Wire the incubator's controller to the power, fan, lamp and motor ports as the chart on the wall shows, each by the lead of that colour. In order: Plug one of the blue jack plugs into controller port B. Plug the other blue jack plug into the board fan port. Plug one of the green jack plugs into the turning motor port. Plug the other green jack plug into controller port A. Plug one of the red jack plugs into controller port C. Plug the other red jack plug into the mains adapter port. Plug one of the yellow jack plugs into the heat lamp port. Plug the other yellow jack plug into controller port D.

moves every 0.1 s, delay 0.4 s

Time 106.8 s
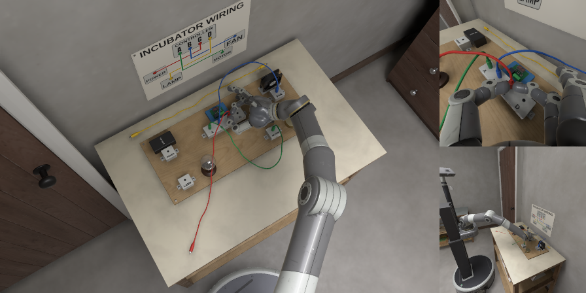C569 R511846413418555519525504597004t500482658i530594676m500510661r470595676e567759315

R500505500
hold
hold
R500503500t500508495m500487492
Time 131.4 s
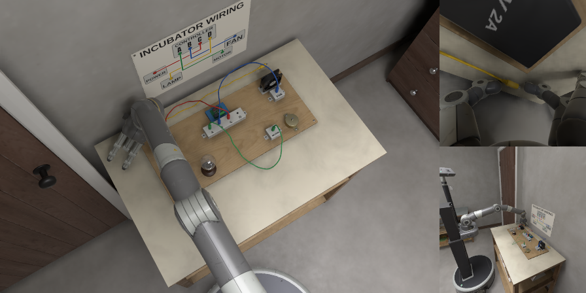C569 R421859399466593510458494410040t500467658i530624657m500531660r470625657e487765307

Rt500504501m500495500
hold
Rm500495500
Rt500503500m500495500
Rt500503500m500495500
Rt500498500m500495500
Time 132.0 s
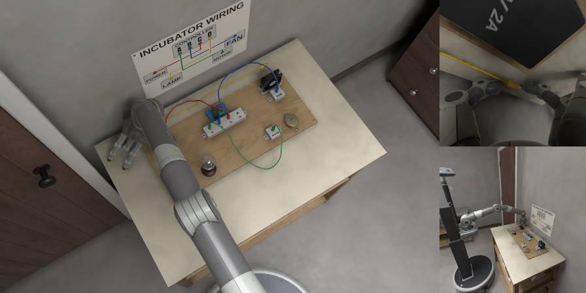C569 R421860399466593511457495410038t500468657i530624657m500530660r470625657e487765307

Rm500495500
Rm500495500
Rm500495500
Rm500495500
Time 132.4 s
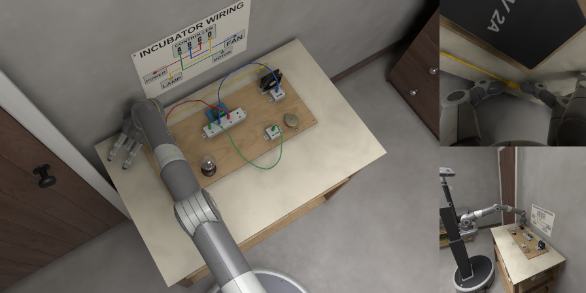C569 R422860399466593511457495410028t500472657i530624657m500523660r470625657e487765307

Rm500495500
Rm500495500
Rm500495500
Rm500495500
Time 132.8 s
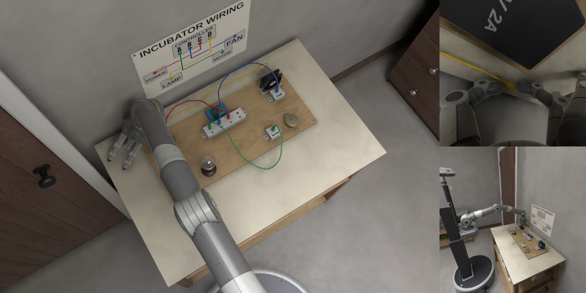C569 R421860399466593511457495410024t500471656i530624657m500517660r470625657e487765307

Rm500495500
Rt500505501i500499501m500497498r500499501
Rt500508499i500493506m500494495r500494505
Rt500510498m500491493r500493506
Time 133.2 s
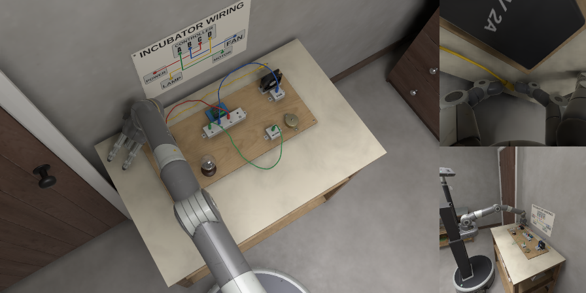C569 R421860399466593511457495410018t500471656i530624657m500512660r470625657e487765307

Rt500507498i500493506m500493495r500492506
Rt500507499i500492506m500492498r500492506
Rr500492506
Rt500507498i500492506m500491497r500492505
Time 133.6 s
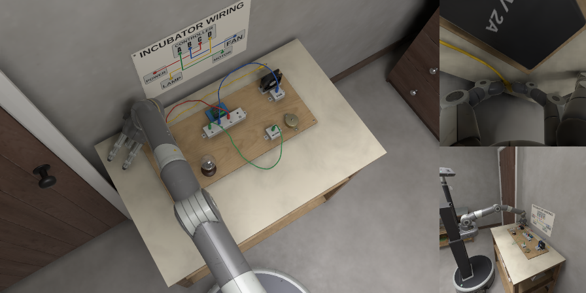C569 R422860399466593511457495410010t500474656i530623658m500507659r470623658e487765308

Rt500508497i500492506m500490495r500492505
Rr500492505
Ri500492506r500492505
R500504500r500492504
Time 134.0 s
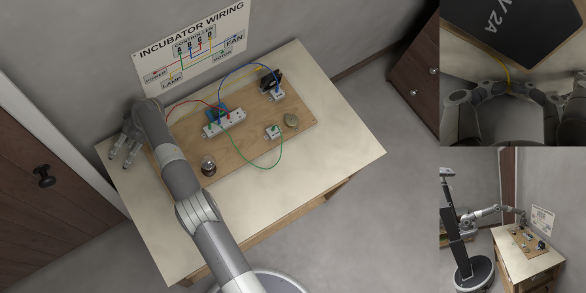C569 R422860399465593510458494410005t500477657i530621660m500505658r470614665e487765308

R500501500r500492504
R500497501
R500492502i500492506r500496502
R499490501i500492505
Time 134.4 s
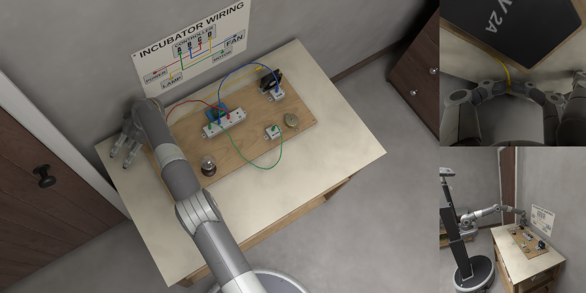C569 R422859399465593510458494410005t500478657i530619662m500505659r470603672e487766308

R499492500t500506497i500492505m500491495
Rt500504498i500492505m500494497
R500499500t500503499i500492505m500496498
Ri500492505r500501499
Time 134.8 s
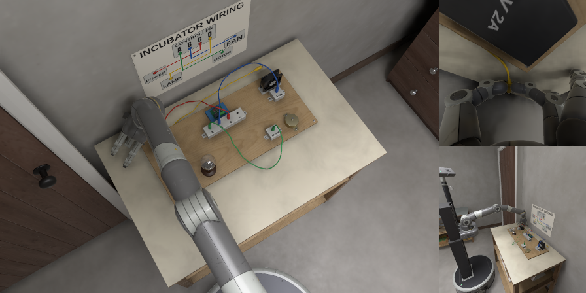C569 R422858399465593510457494410004t500478657i530613666m500506660r470596676e488765308

Rr500502499
R499495499t500505498i500497501m500494498
R496488497501500500500i500499500m500493497
R490477493i500499500
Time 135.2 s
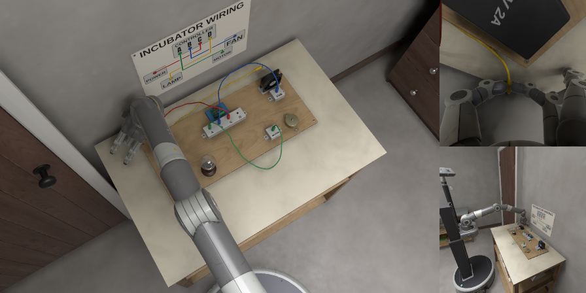C569 R422856399466593510457494410004t500478657i530605671m500506660r470595676e487763307

R483466488i500499500
R485458487502501503500e501467486
R492453489504502507500r500501500
R499449492505502510500
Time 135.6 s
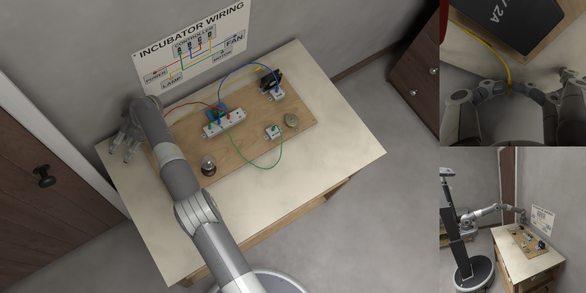C569 R421854399466593510457494410004t500478658i530598675m500506661r470597675e487761306

R500450493505502511500
R501451493505502511500m500494497
R502451493505502511500
R503450495506502511500
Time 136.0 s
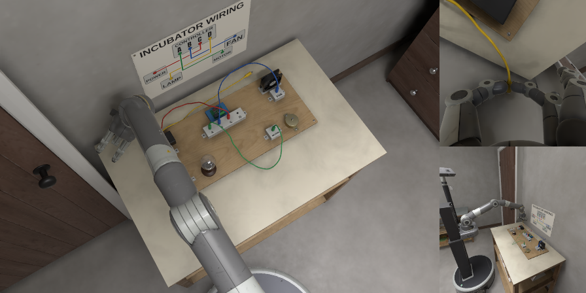C569 R415836394461591515456496410004t500478658i530597675m500506661r470597675e487747300

R503451496506502511500e526470484
R503451496506502511500
R503450497506502511500
R503450497506502511500
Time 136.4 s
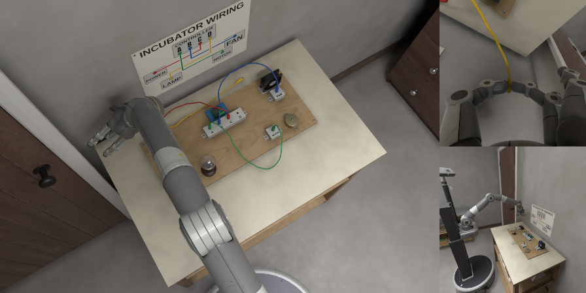C569 R415814391447581524454496411004t500479658i530597675m500506661r470598675e495728291

R503451498506502512500
R503451499506502512500
R502451500506502511500
R501450500507502511500
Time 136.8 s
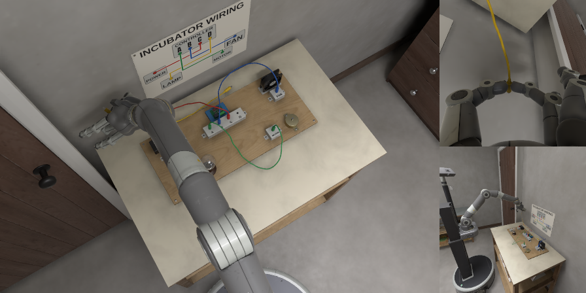C569 R416791390435569534451497413004t500479658i530597675m500506661r470598675e506716283

R501451500507502511500
R500451500507502511500m500493496
R498451500507502511500r500499500e514492491
R498451501507502510500e513494493
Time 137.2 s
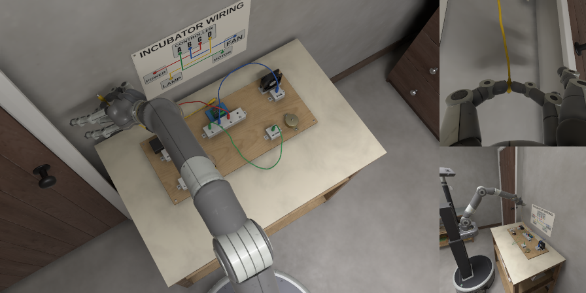C569 R417769389426553542449496414004t500479658i530597675m500506661r470598675e514708276

R497452501507502510500t500506497i500499501m500492495r500498500
R495457501506502510500t500505498m500493497r500499500
R495462501506502509500t500505497m500492496
R496468502505501507500t500506497i500499500m500491495
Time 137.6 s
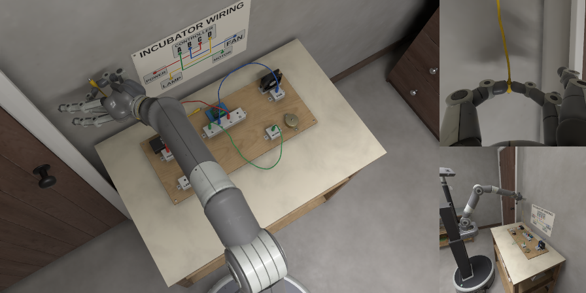C569 R416747389421536549446497416004t500479658i530597675m500506661r470597675e520704271

R497474502504501506500t500505497i500498500m500492495r500499501
R497482502503501504500i500499500m500494496r500500501
R498489501502500503500i500501500r500501500
R499494500i500502499
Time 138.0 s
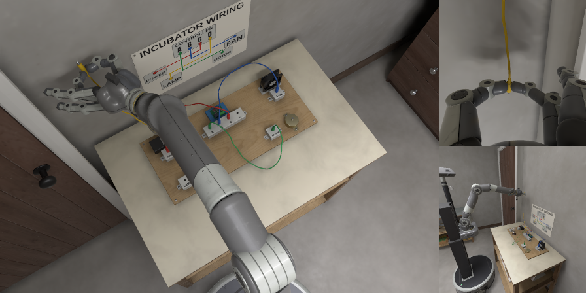C569 R415728390418520554444497417004t500479658i530596676m500506662r470596675e523702269

R500497500501500501500i500502499r500501499
R500499500
hold
hold
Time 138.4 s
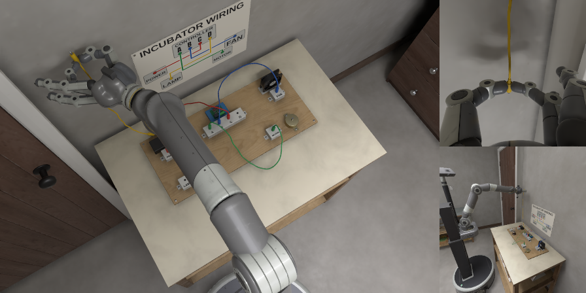C569 R414719391418513556443498418004t500479658i530595676m500506661r470596676e523702269

hold
hold
hold
hold
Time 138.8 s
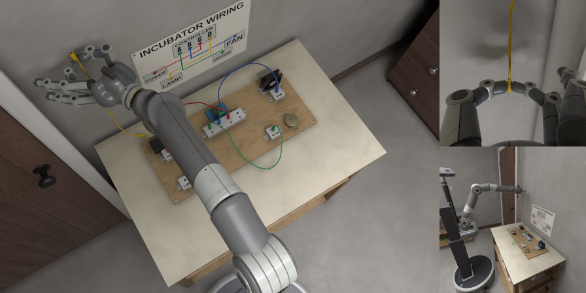C569 R413718391418511556444498417004t500479658i530597675m500506661r470597675e523702269

hold
hold
hold
hold
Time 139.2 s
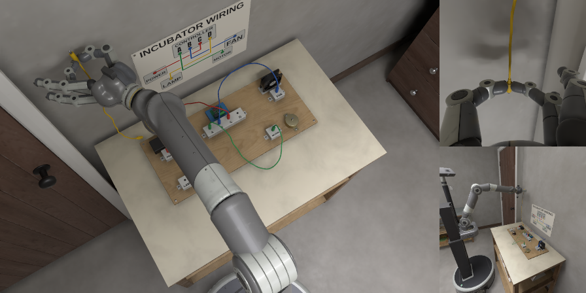C569 R413718391418511556444498417004t500479658i530597675m500506661r470597675e523702269

R500499500
R500495500
R501490501
R501481500
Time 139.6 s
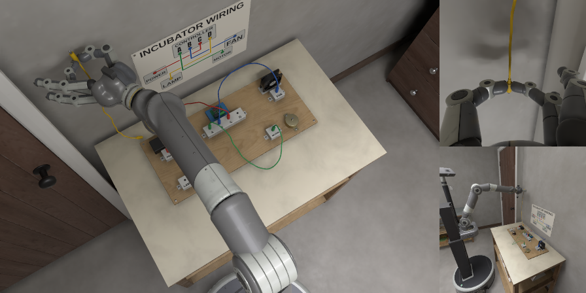C569 R413718391418511556444498417004t500479658i530597675m500506661r470597675e523702269

R500473500
R501465499
R504460500
R509456500
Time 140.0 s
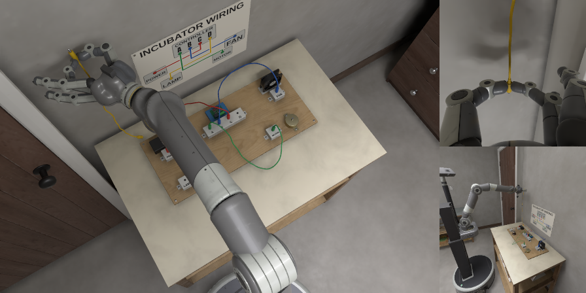C569 R414716391418511556444498417004t500479658i530597675m500506661r470597675e523702269

R512455500500501501500
R514456499
R517458499501500501500
R521463499
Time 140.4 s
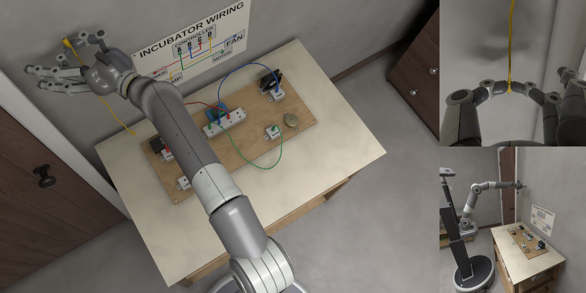C569 R414702391418511556444498417004t500479658i530597675m500506661r470597675e521702267

R525468499501500502500
R528476499
R530484498501500502500
R534492499501500502500
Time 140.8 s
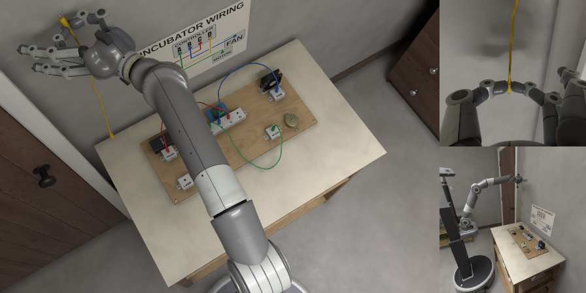C569 R420683390418510556443498418004t500479658i530597675m500506661r470597675e520702267

R537498499501500502500
R541500499m500493496
R544500498501500502500
R547500498502500502500t500506497i500499501m500491495r500499501
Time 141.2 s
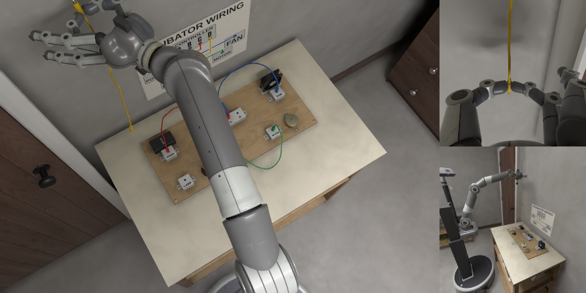C569 R433672390418507557443497418004t500479658i530597675m500506661r470597675e524700264

R549500498502500502500
R549500498501500502500t500507496i500498501m500489493r500498501
R550501499501500502500t500508496m500488493
R550501499502499502500m500487492
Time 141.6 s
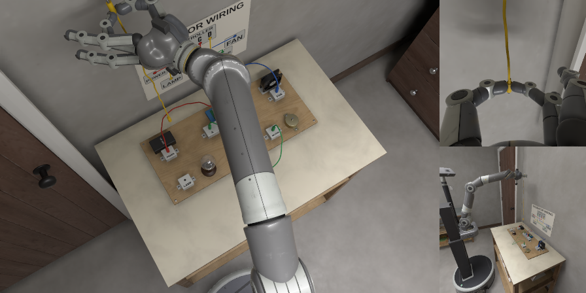C569 R450671389418504557443497418004t500479658i530597675m500506661r470597675e531697258

R550501499
R550500499501500502500
R550500498501500502500
R550501498501500502500
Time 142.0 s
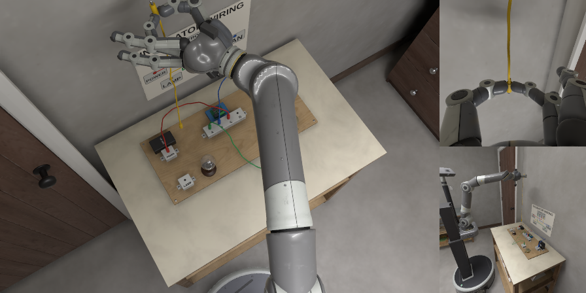C569 R472671388418500558443497418004t500479658i530595676m500506661r470595676e536695253

R551501499502500502500
R550501499502499502500
R550500498501499502500
R550500499501500502500
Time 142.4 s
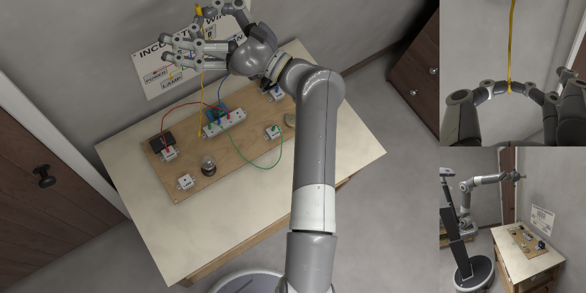C569 R494671387418496557443497418004t500479658i530595676m500506661r470595676e540695251

R551501499501500502500
R551501499502500503500e520506512
R551501499e522507512
R551501498501499502500
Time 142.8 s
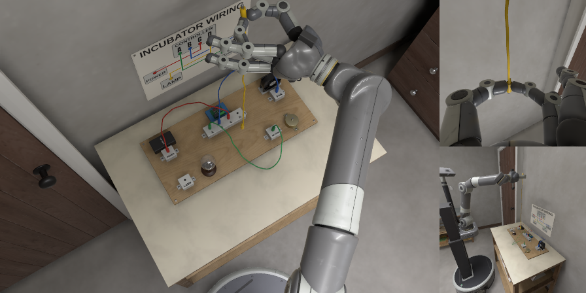C569 R516671386418492557443497418004t500479658i530595676m500506661r470595676e545696253

R549501498502499503500
R548501499502500503500
R546500499502500502500
R543500499501500502500i500499500m500489494r500499500
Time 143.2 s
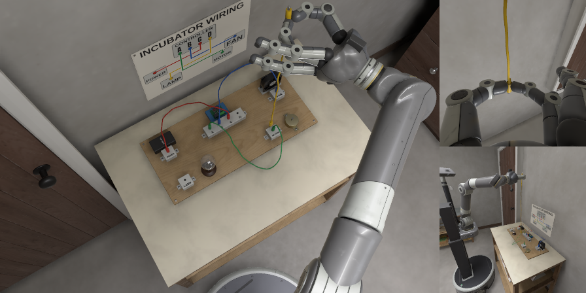C569 R539671385419489558442497418004t500479658i530595676m500506661r470595676e552698258

R540501499501500502500m500488492
R537502499501500502500m500489494
R534504498501500502500t500507496m500490494
R530511499502500502500t500505497m500494496
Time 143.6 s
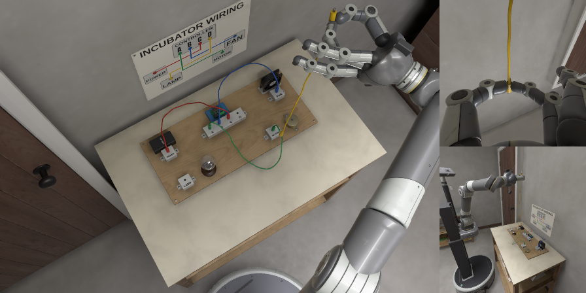C569 R560671383419485557443497418004t500479658i530595676m500506661r470595676e563703264

R526519499i500502500r500502500
R521530498501500501500i500502499r500503499
R517538496i500502499
R510545494500500501500
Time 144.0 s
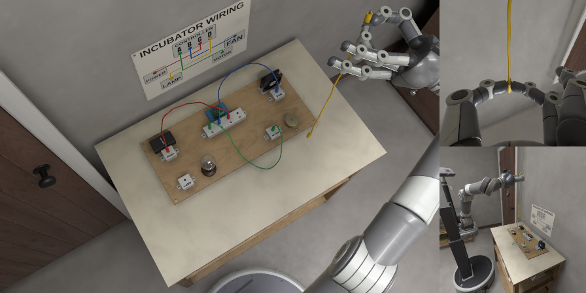C569 R577672383420482557443497418004t500479658i530594676m500506662r470594676e573709269

R503548493500499501500m500492495
R495548490t500506497i500500501m500491495r500499500
R489548488t500507496i500499501m500490494
R483545485498498497500m500489493
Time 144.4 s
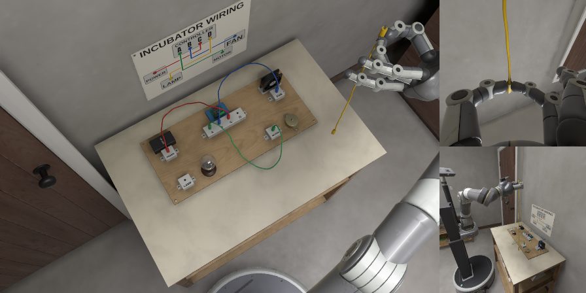C569 R587685382420480557442497418004t500479658i530596676m500506661r470596676e578711269

R478541484496496494500t500508496m500488493
R474539482494495492500t500508495i500499500m500487492r500499501
R471536481493494491500
R468533479492493490500
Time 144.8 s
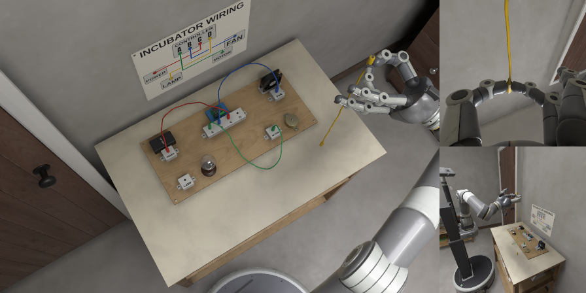C569 R587703378420478556443497418004t500479658i530597675m500506661r470596676e576709265

R467532478492493490500
R465529477493493490500
R464527476493493489500
R464526476494493489500
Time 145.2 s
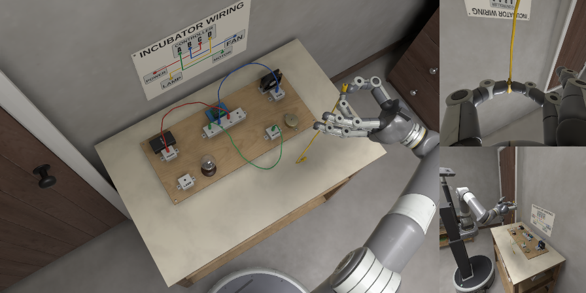C569 R575724370416490553448496415004t500479658i530595676m500506661r470595676e570705262

R464526476494493490500
R463526476494493490500
R463525476494493489500
R463525476494493489500
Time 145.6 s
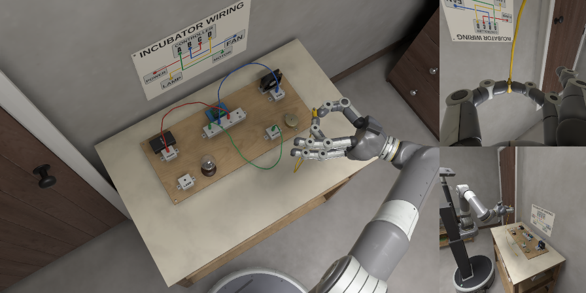C569 R559738359411508544455494411004t500479658i530595676m500506661r470594677e561700257

R464526476494493489500
R464528477495493489500
R464529477495493489500
R466530478495493489500
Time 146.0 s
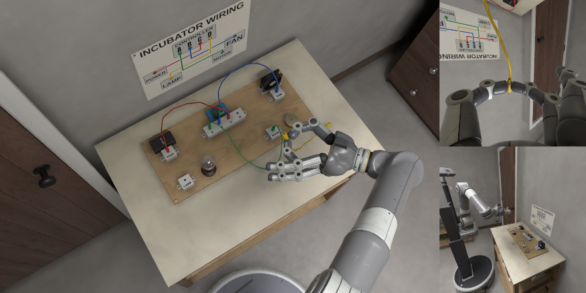C569 R543750349409524534463492407004t500479658i530595676m500506661r470594677e552696251

R467532478496493489500
R467533479496493488500
R468534480496493488500
R470536481496493489500
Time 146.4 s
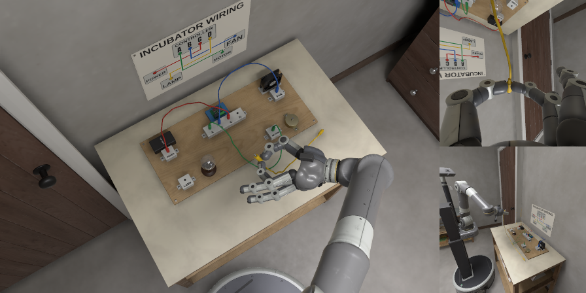C569 R529761340411539524470490405004t500479658i530595676m500506661r470594677e545694244

R473534482497493490500
R483520489498496493500
R494506496
hold
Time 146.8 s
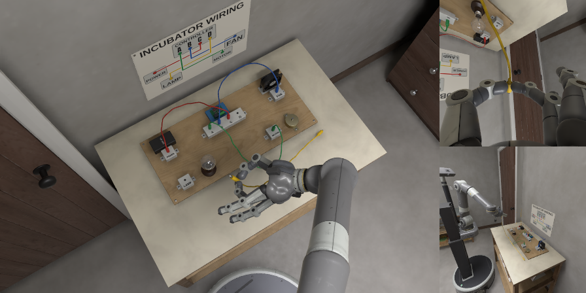C569 R512778329418556510480488403004t500479658i530595676m500506661r470594677e541693239

Rt500506497i500499500m500490495
Rt500504497m500493496
Ri500501500r500501499
Ri500503499r500502499
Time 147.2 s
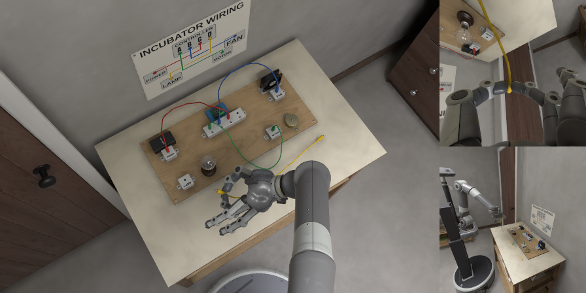C569 R505787324423564503485487402004t500479658i530595676m500506661r470594677e539693239

hold
R496506497500499498500
R485522490499496494500
R475536485497494490500t500505498i500501500r500501499
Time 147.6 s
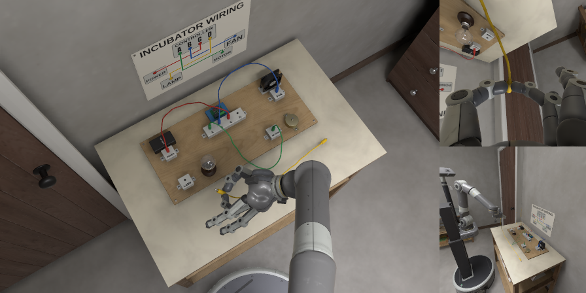C569 R505787324423564503485487402004t500479658i530594676m500506662r470594676e539693239

R473543484497493489500m500492495r500501500
R476543485498493489500t500506497i500499500m500491495r500499500
R479544486499493488500t500507496i500498501m500490494
R480545487499493488500t500508496m500489493r500498501
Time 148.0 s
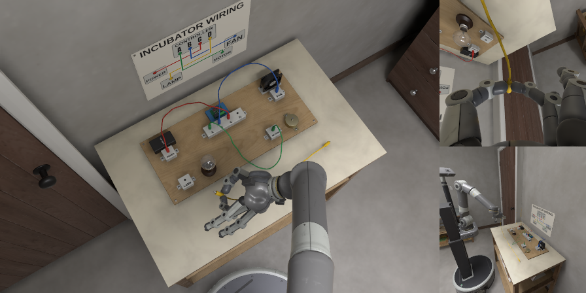C569 R502792322426567501487487402004t500479658i530596675m500506661r470596676e539693239

R481546489499493488500i500499501m500488493
R485547491499493488500t500509495m500487492e497509533
R488548493499493489500i500499500e495512536
R491546495500494490500e490514536
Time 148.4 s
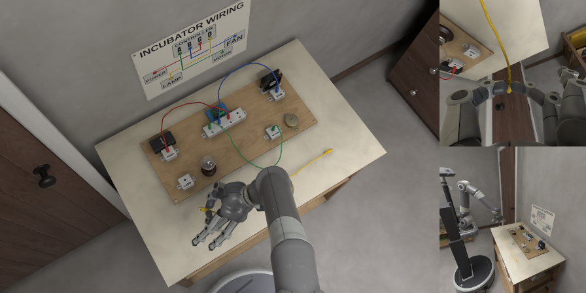C569 R492811315438578490496484401004t500479658i530596676m500506661r470595676e538694246

R493543497500494490500e487514533
R495538498501495492500e488514529
R498533499501497495500
R500527499501499497500
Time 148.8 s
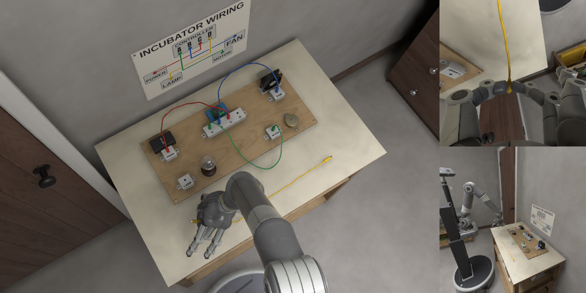C569 R485833311453587482504482402004t500479658i530595676m500506661r470595676e536698261

R500521500
R500516500
R500510500t500508496m500488493r500499500
R500505499t500506497i500499500m500492495
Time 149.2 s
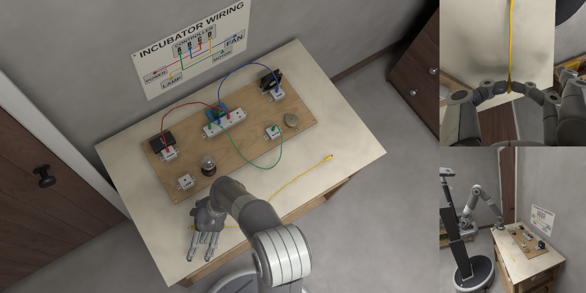C569 R483850310465591479510481402004t500479658i530595676m500506661r470595676e531705276

R500502500t500505497i500501500m500494496
Rm500492495r500501500
Rt500506497m500491495
Ri500499500m500490494
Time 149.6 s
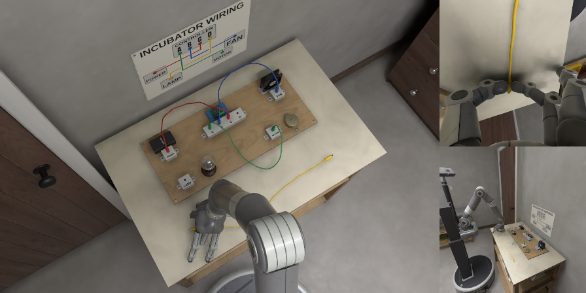C569 R483858310466592479510481402004t500479658i530595676m500506661r470595676e530709281

Rt500504498m500494497
Rt500501500i500499500m500499500
Rt500499500i500501500m500501500
Rt500497500i500500501m500503500
Rt500495500m500504500
Rt500494500i500505498m500509500r500505497
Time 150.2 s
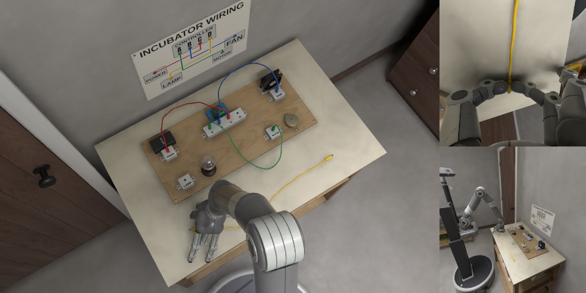C569 R483858310466592479509481402004t500479658i530596676m500506661r470595676e530709282

Rt500491501i500514492m500516499r500516491
Rt500495501i500524484m500513499r500522487
Rt500496502r500519488
Rt500498501i500513490r500514490
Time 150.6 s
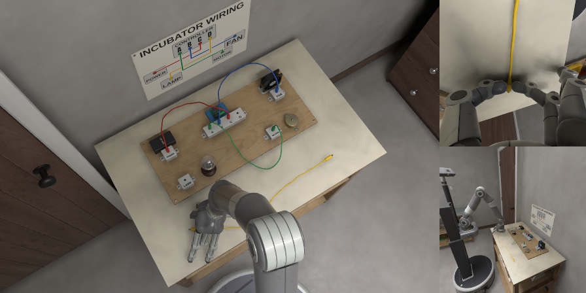C569 R483858310466592479509481402009t500476658i530597676m500508662r470595676e530709282

Rt500498501i500506495r500508493
Rt500498500i500504497
Rr500503497
Rt500499500i500501499
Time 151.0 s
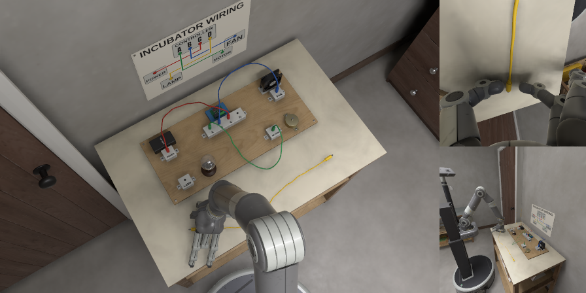C569 R483858310466592479509481402028t500471658i530618663m500522661r470616664e530709282

hold
hold
R500496500i500503497
R500487500i500503497
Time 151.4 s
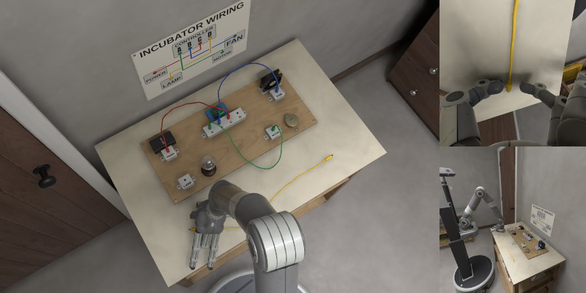C569 R483858310466592479509482402030t500470658i530624657m500523661r470623658e530709282

R500476499500500502500t500502500
R500464499500501506500t500505500
R500461500501502510500
R499470500501503514500
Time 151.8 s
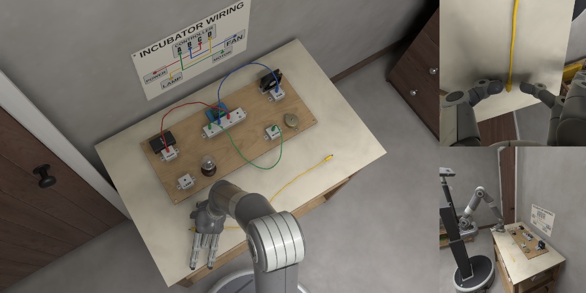C569 R483858310466592479509481402030t500470658i530622659m500523661r470624657e530708281

R498486500501503515500
R499505501502503513500
R499517501501502510500e519513524
R500520500
